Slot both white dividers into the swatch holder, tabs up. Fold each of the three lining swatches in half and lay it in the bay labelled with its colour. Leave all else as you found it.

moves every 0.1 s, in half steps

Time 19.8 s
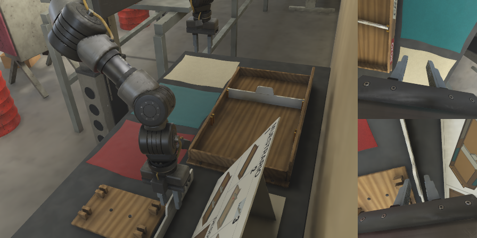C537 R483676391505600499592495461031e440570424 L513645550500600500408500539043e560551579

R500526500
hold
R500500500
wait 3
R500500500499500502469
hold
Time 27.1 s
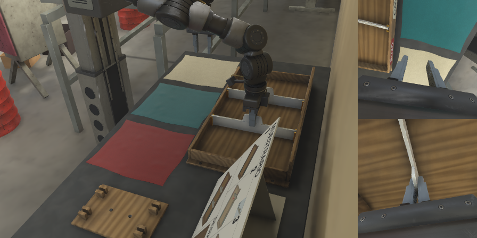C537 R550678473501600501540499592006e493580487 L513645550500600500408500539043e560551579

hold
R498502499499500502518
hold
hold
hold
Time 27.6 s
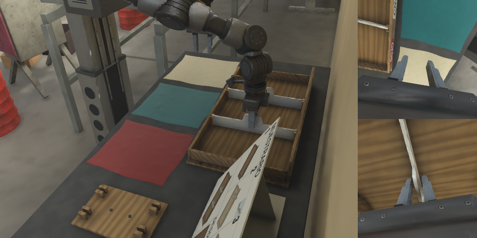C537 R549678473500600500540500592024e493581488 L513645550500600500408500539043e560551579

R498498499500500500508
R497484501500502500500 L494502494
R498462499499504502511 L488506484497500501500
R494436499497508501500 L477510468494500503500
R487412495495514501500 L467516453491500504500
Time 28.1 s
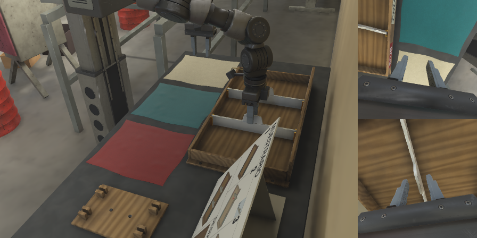C537 R549670473500600499543501590040e493574483 L511647546498600498408499539043e559552577

R469414486493522500500 L460516445490502506500
R445442480492530502500 L461514440488502505500
R424472475490536501500 L462508446489500503500
R418486474488538500503e456480419 L463508449491500504500
R417496473488538500500e457490431 L466506451491500504500
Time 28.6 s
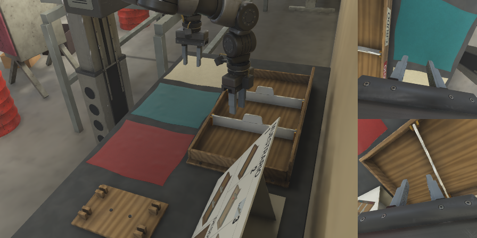C537 R533659467498599490567508574043e485561459 L501650532495599489408499540043e554558569

R415500472488538500500e458492441 L466508451491500504500
R417502473488536500500e458502446 L466508451491500504500
R415502472488536500500e456502449 L466510451491502504500
R415504472488536500500e460496456 L463512451490502506500
R414502469487538499500e467484465 L464512450488500505500
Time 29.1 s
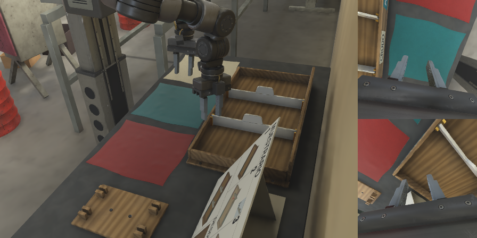C537 R512659460495598481586514548043e474560445 L493652520491598482409499541043e548563563

R413506471487538499500e468490468 L464516450488500505500
R412506472488536497500e472486472 L466516451491500504500
R412510472488536497500e469488470 L464518450491500504500
R411510470486536496500 L464520447489500503500
R409512470486538496500 L464522447488502505500e473524480
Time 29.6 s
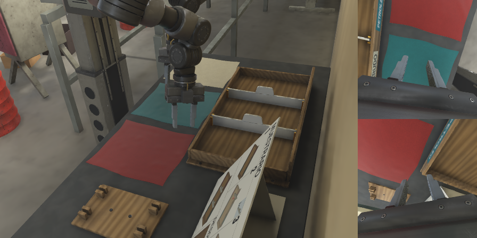C537 R490661452490595472598515517043e466557438 L484657507488596473409500541043e542570557

R409512470486536496500 L464522447490502506500
R409514470486536496500 L465524448491500504500
R409518470484536495500e469508478 L463526449489500503500
R409520470485536494500e475502483 L463528449488500505500
R407520469483536493500e472510484 L462530446488500505500
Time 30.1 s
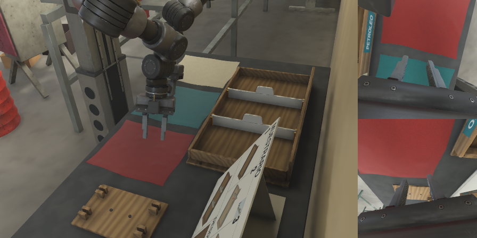C537 R470665445486592465599510487043e458560432 L475663494484593466409500542043e534577552

R405522468483534493500e464522482 L462532446488500505500
R407522469483534493500 L462532446488500505500
R418520474487530495500 L467528453491502504500
R433516480489524496500 L474520462492502502500
R460508489492514498500 L483512477494500503500
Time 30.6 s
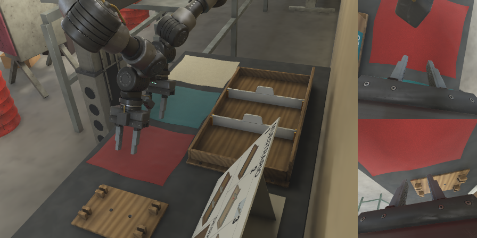C537 R447670438480588457591501459043e448566427 L466671481481589458410500543043e525585548

R484502495 Le494518506
R500500500500502500500
R502500501
hold
R498504499 L500504500
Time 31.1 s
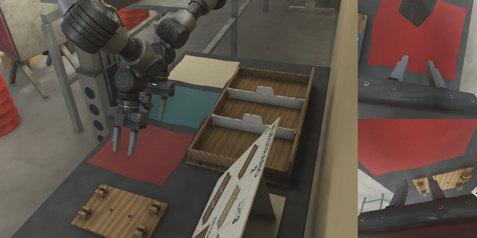C537 R446670438479588457590500457043e447567427 L466671481480588457409500542043e524587549

R500518500 L500516500
R501536503 L501534503500502500500
R501554505 L502552504e491542508
R501562503 L505560503501502498500e487556518
R501554503 L503552502
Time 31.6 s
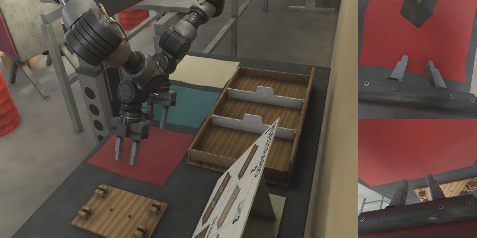C537 R446682438479588457590501457043e448575428 L467682481480589458410500544043e522595551

R502536501501500498500 L502536501
R501524503 L499526502
R497516501e489520503 L501518503
R500508500 L499508502
L500504500500500500497
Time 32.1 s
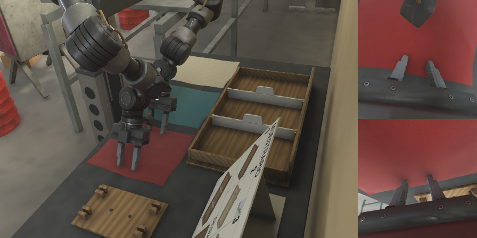C537 R446686438480588458590500457043e446580429 L467686481480588458410500544043e520599553

R500504500500500500497
hold
hold
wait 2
L502506501
R500504500500500500490 L502506501500500500490
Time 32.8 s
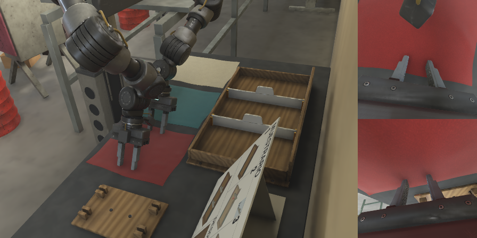C537 R446686438480588457590500457041e446580429 L467686481480588458410500544040e520599553

R500504500500500500490 L502506501500500500490
R501504498500500500490 L502506501500500500490
R501504498501502498490 L503506499501500498490
R501504498501502498490 L503506499501500498490
R501504498501500498490 L503506499501500498490
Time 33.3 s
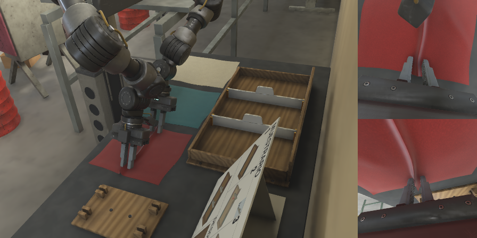C537 R446686438480588457590500456013e446580429 L466686481480588458410500544021e520599553

R501504498500500500494 L503506499500498500490
R501504498500500500494 L503506499502498501490
hold
L503506499501500498494
L503506499501500498494
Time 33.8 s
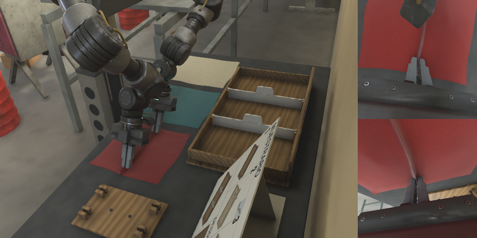C537 R446686438479588457590500457004e446580429 L466686481479588457410500543004e520600553

hold
hold
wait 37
R502500497 L503502499
R502480497 L503482499
R503456499500500500495 L504458498500500500495
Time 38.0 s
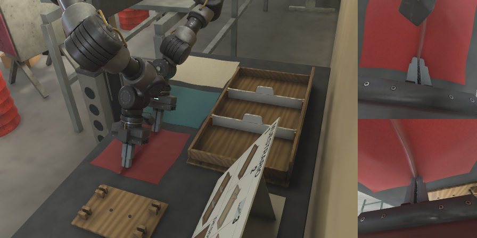C537 R446684438480588458590500457003e446579429 L467684481480588458410500543003e520599553

R504428500 L504426498
R506408501e506430485 L504408498e528444484
R508394498500500500500e518404489 L507394495e527432481
R510392494e522394494 L508392493e526430483
R514390492e522382501 L513388494e525428484
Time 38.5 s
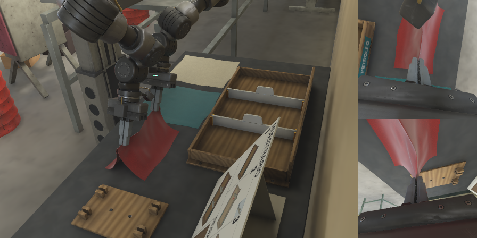C537 R448663438481589458590499457002e448560426 L468663480480588457410500543002e527586550

R513394494e510392503 L513394494
R512410495e501412503 L513412494
R506436497 L506438497
R502468497 L504468498
R501490498 L501488498
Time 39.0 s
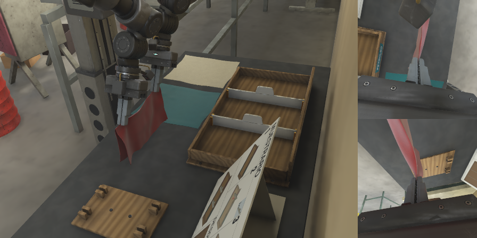C537 R450643437480588458590500457002e448541426 L470643479480588458410500543002e531573548

R501500498
hold
hold
hold
hold
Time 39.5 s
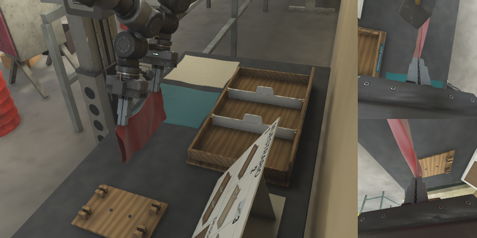C537 R450643436480588458590500457002e448541426 L471643479480588458410500543002e531573548

hold
hold
hold
hold
hold
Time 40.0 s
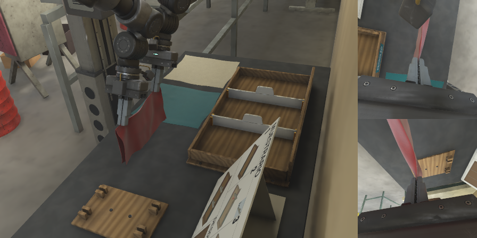C537 R450644436480588458590500457002e448541426 L471643479480588458410500543002e531573548

hold
hold
hold
hold
hold
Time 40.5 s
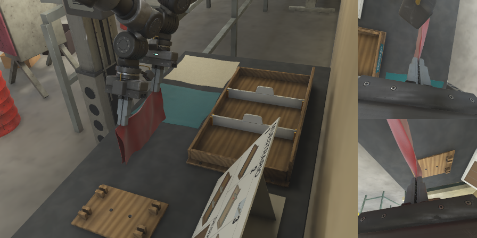C537 R450644436480588458590500457002e448541426 L471643479480588458410500543002e531573548

B500500502
B500500511
B500500525
B500500541
R505498503 L505500503 B500500555
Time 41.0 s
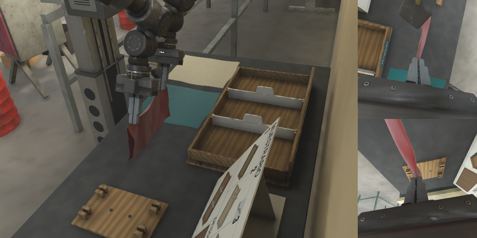C537 R461644438483588456593500464002e457541428 L478643483483588456407500536002e532573554

B500500565
R504498505 B500500572
B500500576
R499500502 B500500578
L499500502 B500500575
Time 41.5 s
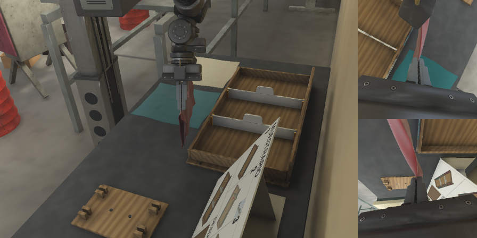C537 R496644453495588453599500489002e494541441 L500643500495588453401500511002e534573582

B500500570
B500500561
B500500550
B500500536
R498500496 L498500496 B500500521
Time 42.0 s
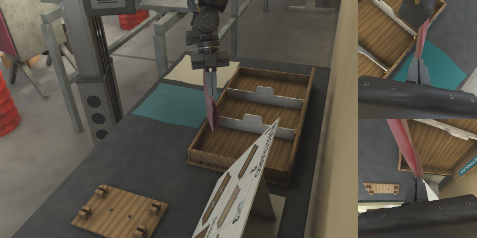C537 R517643468504588453600500508002e519541457 L513644515503588453400500492002e531573604

R496500495 L498500496
L498500496
hold
hold
hold
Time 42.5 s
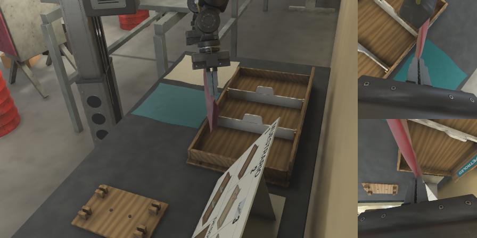C537 R517644468504588453600500508002e521541458 L513644515504588453400500492002e530573605

hold
hold
hold
R518494513500494500500e511482520 L509494512500494500500
R539488529500488500500e522468543 L522488526500488500500
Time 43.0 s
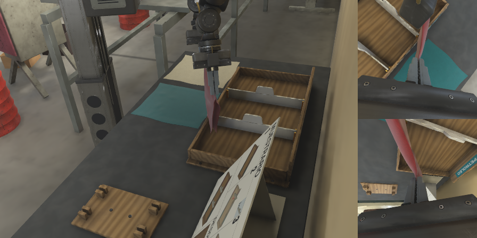C537 R519643469505588454599500510002e521540459 L514643516505588454401500490002e530573605

R564480549500482500500e527464557 L535480543500480500500
R578476561500478500500 L542476554500478500500
R585472565500476500500 L546474556500476500500
R585474565500474500500 L547476555500476500500
R585478565500474500500 L546478552500474500500
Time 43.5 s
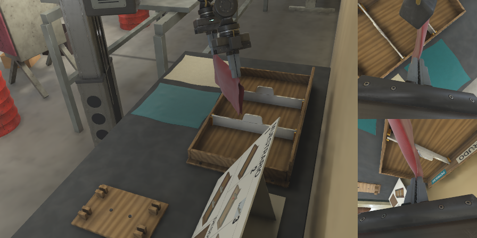C537 R539637484513588455596501530002e527533473 L525637529514588455404500470002e535569616

R587480566501474498500 L548480553500474500500
R587482569501476498500e516486556 L548484553500476500500
R585486570501476498500e516488560 L548486553500476500500
R585490570500474500500 L549488551500476500500
R583492569500474500500 L550492550500474500500
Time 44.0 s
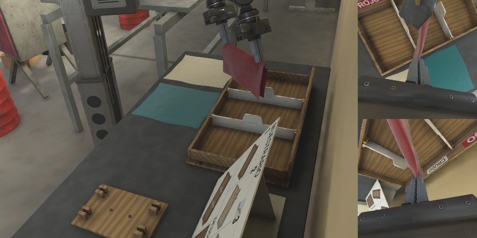C537 R560634502523588459587501549002e531530487 L537633543523588459413500451002e538566628

R585496570501474498500 L550498550500474500500
R582498570501476498500e514520552 L548500549500476500500e503492534
R581502572501476498500 L548502549500476500500e503488534
R581504572501476498500 L549504547500476500500e501494531
R581506572499474497500 L550506545500476500500
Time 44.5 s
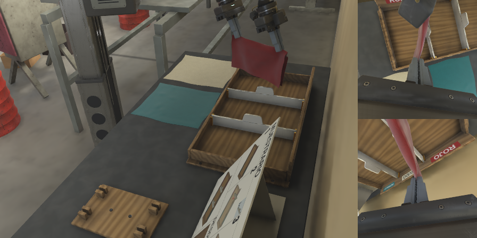C537 R579634518530589464576500565002e534534502 L548634553530588464424500435002e539564638

R581508572499474497500e509536561 L552508546500476500500
R580510574500474500500e508552558 L552510546501476498500
R576512572500476500500e504554560 L551510543501474498500
R575516571501476498500e501556563 L549514540500474500500
R568522567501474498500e498562563 L545522535500474500500
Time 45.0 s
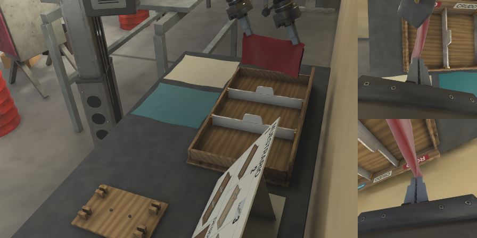C537 R598636536536589471561501579002e536546518 L561636564538588471440500420002e538565644

R550538550501476498500e497564545 L527538520500476500500
R531554534499476497500e494562522 L510552503500478500500
R517564519499478497500e497560510 L497562489500480500500
R508564507501482498500 L492562482501482498500
R495562488501486498500 L485560470501486498500
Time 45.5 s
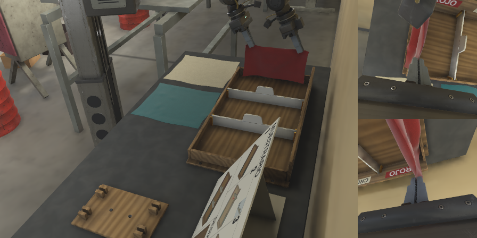C537 R606649545542588479544500590002e534561525 L564649565542588479456500410002e537574640

R486556469 L482554459500492500500
R479552453500496500500 L476550449500496500500
R477550448 L475550444500498500500
R476550445 L474548441e483530442
R475548447500498500500 L475548444500498500500e480528442
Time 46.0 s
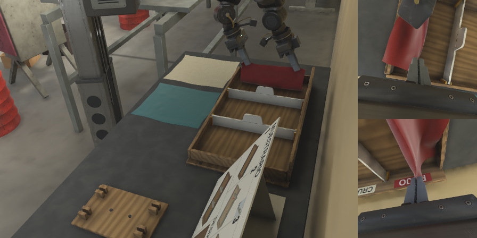C537 R601663533543588481541500591002e535567513 L558663552543588481459500409002e533583626

R476548449 L476546449e478528446
R476548449 L475548451e476530449
R480548454e489534452 L479548453
R481548457e487538455 L481546457
R484548460 L484546460
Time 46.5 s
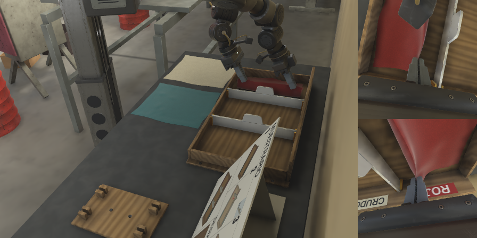C537 R596676521543588481540500592002e533574501 L553676540543588482460500408002e527590613

R483546465500498500500 L483544465
R485542470 L485542470
R488534477500500500513 L488534477498500499513
R493522484 L492522486
hold
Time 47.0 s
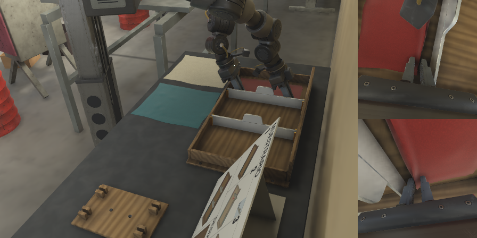C537 R593684515543588481540501592015e531580496 L550684534543588481460500408015e521596605

hold
L502500501
hold
hold
hold
R493478505501500498504 L491478504500500500504
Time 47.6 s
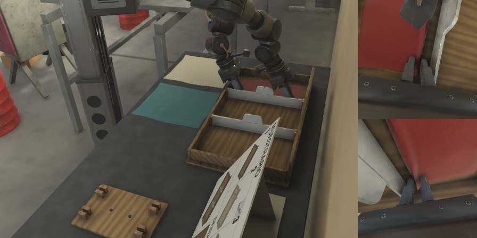C537 R593684515543588481540500592015e531580496 L550684534543588481460500408015e521596605

R481452510 L481454510
R470422513 L469424514500500500500
R459408518501502503523 L461410519502502501523
R453410521503508506500e509432480 L459410534504508505500e520484533
R448428523506516510500 L460426549506516510500e525482545
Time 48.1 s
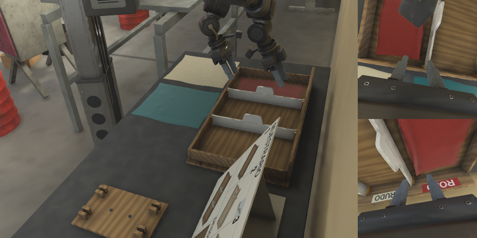C537 R584665519541589481543499590042e533567489 L541665539541589481457500410042e525592611

R445454524507526516500 L465452565508526514500e534466557
R446476526510532519500 L472474572511532518500e539446560
R446492526511536520500 L475492576512534519500e539434560
R447498525512536519500 L478498575515534518500e534434554
R445500524513536517500 L479500573515536518500e525450553
